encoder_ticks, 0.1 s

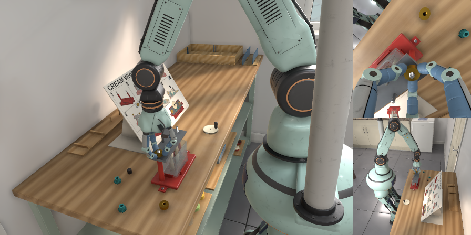R joints -15 18 131 -3 27 0, 345 94 945, 0 0 -100, 96 29 0, 21, tips 0 -18 146, 16 9 146, -15 10 146. Torso joints 311. Base. Camera 4 651 1421, 38 -79 -49, -91 -40 -7
1879,2254,3533,2019,2350,2048,21,0,-18,146,16,9,146,-15,10,146,311,0,0,2048

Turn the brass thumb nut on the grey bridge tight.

1879,2252,3533,2019,2351,2360,6,0,-3,139,-4,-1,135,1,-4,135,311,0,0,2048
